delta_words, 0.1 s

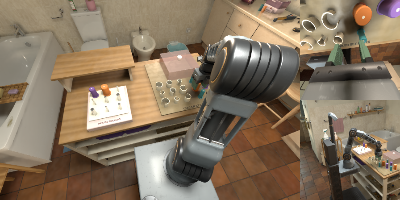R 264 503 450, -1 100 0, 97 1 24, 46. Base. Camera 620, 0 82 57, 100 0 0

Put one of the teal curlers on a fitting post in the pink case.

R right 35 down 14 away 1 tipaway 0 B500500500
